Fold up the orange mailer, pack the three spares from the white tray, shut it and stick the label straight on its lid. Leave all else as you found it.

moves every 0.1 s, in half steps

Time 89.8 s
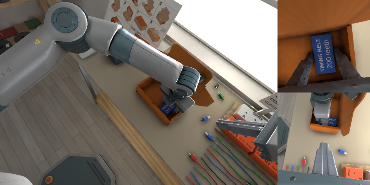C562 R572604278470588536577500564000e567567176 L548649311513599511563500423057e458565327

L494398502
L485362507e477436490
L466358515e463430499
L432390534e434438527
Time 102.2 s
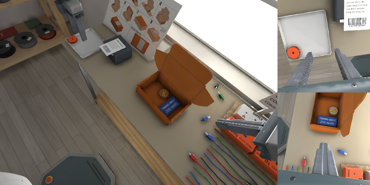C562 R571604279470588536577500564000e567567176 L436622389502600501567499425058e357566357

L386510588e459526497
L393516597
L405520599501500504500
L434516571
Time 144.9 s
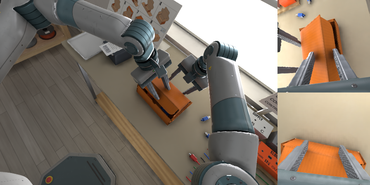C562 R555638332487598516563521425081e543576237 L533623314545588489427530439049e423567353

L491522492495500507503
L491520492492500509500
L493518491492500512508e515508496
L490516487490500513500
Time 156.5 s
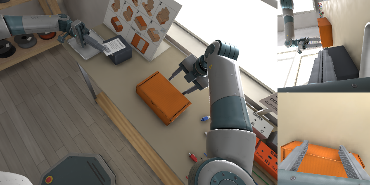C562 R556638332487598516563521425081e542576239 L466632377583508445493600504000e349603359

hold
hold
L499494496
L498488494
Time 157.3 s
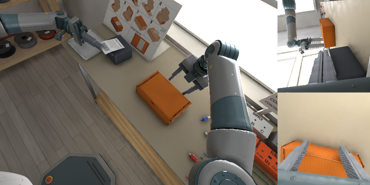C562 R556638332487598516563521425081e542576238 L464627376583508445493600505000e346601358

L502412480e486470496
R499494496 L520406471498500501500e493468501
R500476497507502492500 L548428451497498502500
R499452496512502486500 L572460430497498502500
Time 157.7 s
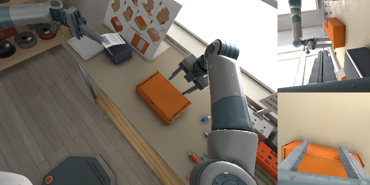C562 R556636332489598517563520425081e543575238 L469613371583509445492600504000e344596357

R499428493513502484500 L588484415495498504500
R497418487511502488487 L594494410495498504500
R494420474 L594498410495496504500e546498517
R494430457502500499472 L594500410495496504500e552498517
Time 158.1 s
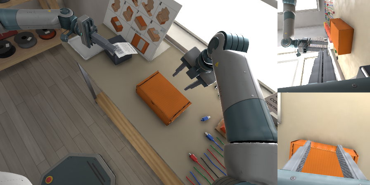C562 R555623330496597523564520426054e546566231 L484613356584509446490599501000e349596359

R492444435498498504500 L594498410495496504500e559498517
R492454422497498505484 L596498409495498504500e568496518
R490462416493498508500e524474440 L596498408495498504500e573498518
R489466419493498508500 L594498410495496504500e579496516
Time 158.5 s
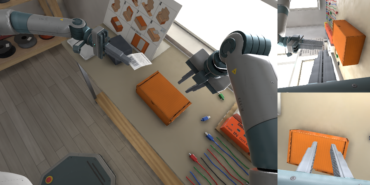C562 R554616318493597521564521426035e551561220 L501613341584510447487599498000e359595362

R491478441 L593498411494496502500
R494488467 L594498413494496502500
L596498411495496504500
R499498496498500501500 L596498411495496504500
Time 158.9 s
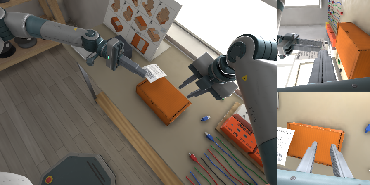C562 R553614313491598519564521426035e553558214 L517613327585509448486599495000e373595364

L594500410495496504500
L591502412494496505500
L578514425484496518500
L561526441474498528500
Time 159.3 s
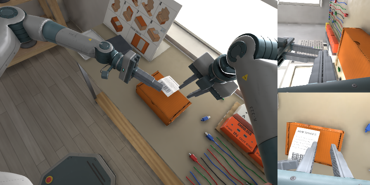C562 R553614312491598519564521426035e552558215 L532614313585511449480597488000e390595364

L535524464477498526500
hold
hold
hold
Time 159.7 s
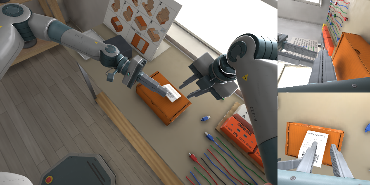C562 R553614312491598519564520426035e552558215 L535617310584515449471594480000e396592364

hold
L500498497
hold
hold
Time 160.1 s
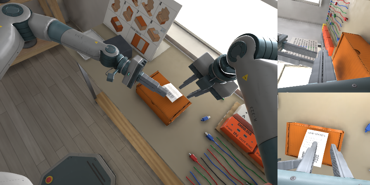C562 R553614312491598519564521426035e552558215 L535617310584515449471594480000e396591364

R499498498
hold
hold
R500500497 L499508498
L499516498
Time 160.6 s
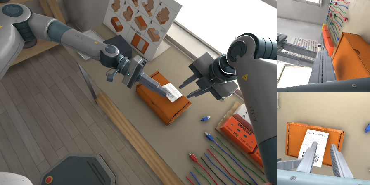C562 R553614313491598519564521426035e552558215 L535618310584515449471594480000e396592364

L498522497
R498502501499500498500 L495522494
R491522515491500495500 L494520492
R481544531480500491500 L493518491
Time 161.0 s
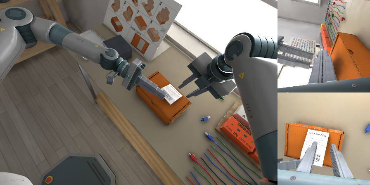C562 R553616314492598516564518425035e552558216 L534621309584515449471594481000e396595364

R474564541474500487500 L492518493
R474570544473500486500 L492520496
R481566533478500489500 L493520495
R488558520485500491500 L494518492
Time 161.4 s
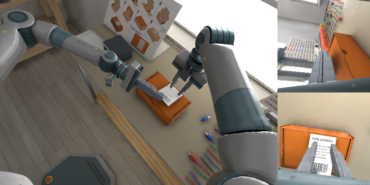C562 R549627321499600502565502424035e542563233 L533625309584515449471594480000e395598364

R495552507
R499544498 L499504493500500500510
R499532496 L499500496500500500509
L499500496500500500505
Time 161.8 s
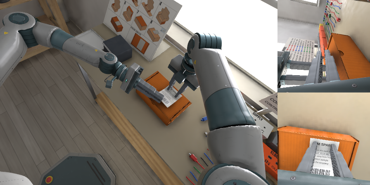C562 R549633322501600500565500424035e541566236 L533626309584515449471594480009e395600364

hold
hold
hold
L498496497
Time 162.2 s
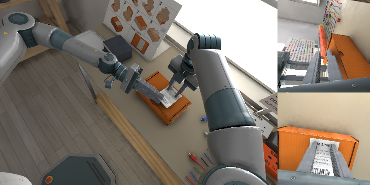C562 R549633322501600500565500424035e541566236 L533626308584515449472594480016e395600364

L477490490
L452480485500500500505
L433468487
L428458496500500500510
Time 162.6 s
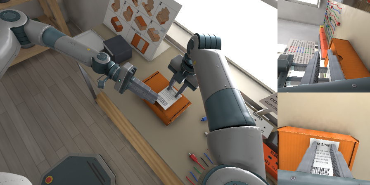C562 R549633322501600500565500424035e541566236 L525623307585515449472594480026e389598364

L430452505
R499506498 L431450509500502500504
R499488498 L432450511
R496470495 L435452511
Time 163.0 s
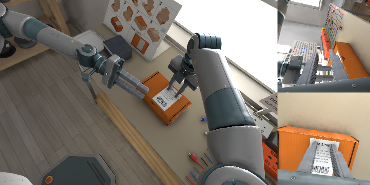C562 R549633322501600500565499424035e541567236 L513615309585515449472594480030e377591364

R479462481 L455466508
R461466464 L474478500
R456490458
R464510465
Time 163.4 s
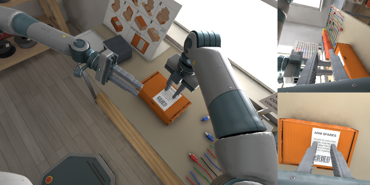C562 R543629317501600500565500424035e543562232 L509612309584515448472594480030e370587363

R477532477
R488542489
R495534494
R499514496
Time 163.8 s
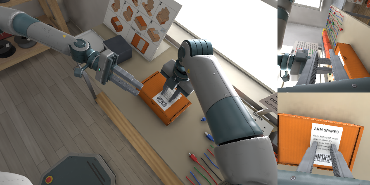C562 R541634316501600500565500424035e545564230 L509612310584515448472594480030e370587363

R499488496
R497468492 L500500497
R479460481
R463464466e504468476
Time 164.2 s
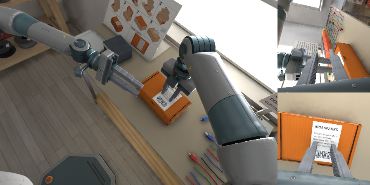C562 R540630314500600500565500424035e545562229 L509612310584515448471594480030e370587363

R455488459
R463510463
R477534477
R490544487
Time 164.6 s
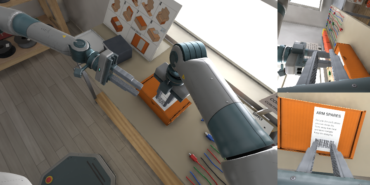C562 R534632309501600500565500424035e547559225 L509612310584515448472594480030e370587363

R496536495
hold
hold
hold
hold
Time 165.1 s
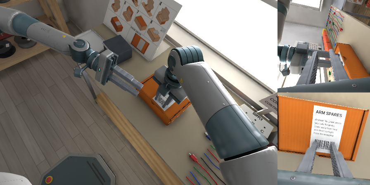C562 R534634309501600500565500424035e547560225 L509612309584515448472594480030e370587363

hold
hold
L502500499
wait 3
R499486496 L494488512501500502505
R501460492500500503503 L488478527501500502510
R512430473504500502500 L484470538
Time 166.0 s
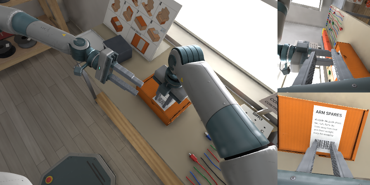C562 R534633309500600500565500424036e547560225 L508611312584515448471594480040e369586363

R526408446510500503506 L481468538500500500505
R542414415514500504500 L481468538e478478495
R556424397518500506504 L483468536500500500505e482476494
R563436386519500508500 L484468541
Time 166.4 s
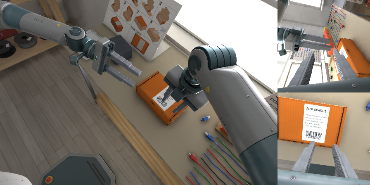C562 R540619298499600507565506424046e553553208 L505606319584515448471594480050e365582362

R563440383519500508504 L484470538
R562440382519500508500 L488478527
R558444387518500506500e529508357 L493488513
R542460418512500506500 L497496502
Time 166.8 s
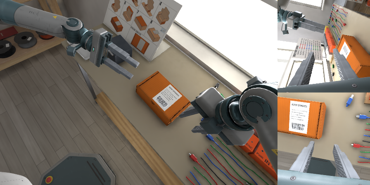C562 R551609279495598519564518426050e561554181 L503602324584515448471594480050e362579361

hold
R504494486
hold
hold
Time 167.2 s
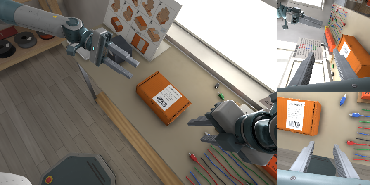C562 R553607274493597522564521426050e562554175 L503602324584515448471594480050e362579361

hold
hold
hold
R500498497 L499498496
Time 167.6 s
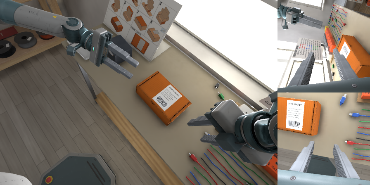C562 R553606274493597521564521426050e562554175 L503602324584515448471594480050e362579361

hold
hold
hold
hold
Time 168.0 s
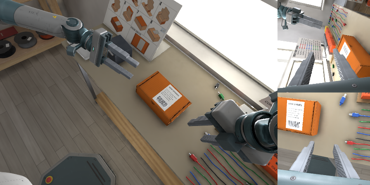C562 R554606274493597521564521426050e562554175 L503602324584515448471594480050e362579361

hold
hold
hold
hold
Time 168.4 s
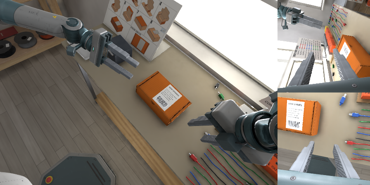C562 R554606274493597521564521426050e562554175 L503602324584515448471594480050e362579361

done
